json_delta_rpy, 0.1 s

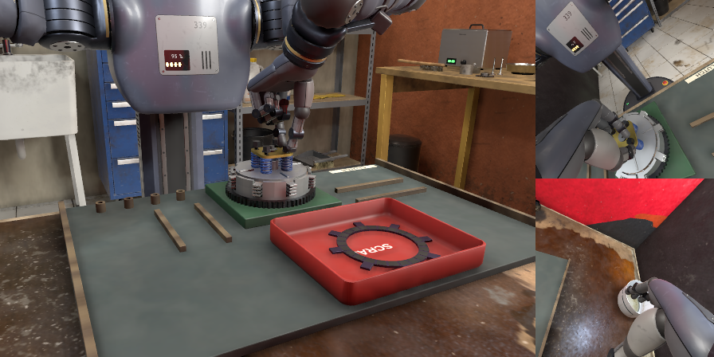R 461 -346 297, 0 0 -100, 92 -39 0, 96, tips 15 -12 123, 21 106 124, 4 106 125, -13 107 122, -28 104 102. L 465 58 111, 1 1 -100, 99 16 1, 4, tips 15 -34 124, 16 -61 125, 7 -45 63, -10 -43 56, -22 -42 51. Camera 1060 -232 268, -87 38 -31, 40 92 2

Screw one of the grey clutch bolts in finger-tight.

{"left": {"position": {"x": -0.4, "y": 0.2, "z": 0.2}, "rotation": {"roll": -0.1, "pitch": 0.2, "yaw": 11.6}}}
